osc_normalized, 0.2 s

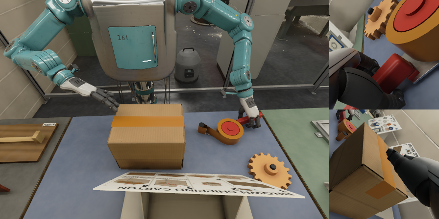R 419 -119 193, 23 19 -95, 39 88 27, 30, tips 55 104 74, 26 144 97, 5 153 102. L 352 511 13, -2 17 -98, -95 -32 -4, 16, tips 30 -35 119, 22 -61 120, 4 -70 117. Base. Camera 839 125 616, -70 0 -71, 2 100 -2

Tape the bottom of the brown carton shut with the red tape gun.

[0.035, -0.074, -0.016, 0.005, 0.005, 0.043, 0.39, 0.000, 0.000, 0.000, 0.000, 0.000, 0.000, 0.000, 0.000, 0.000, -0.002, 0.001, 0.015, 0.000, 0.000, 0.000, -0.71, -0.056, 0.072, -0.003, -0.019, -0.081, -0.013, 0.003, -0.017, 0.001, 0.000, 0.000, 0.000]
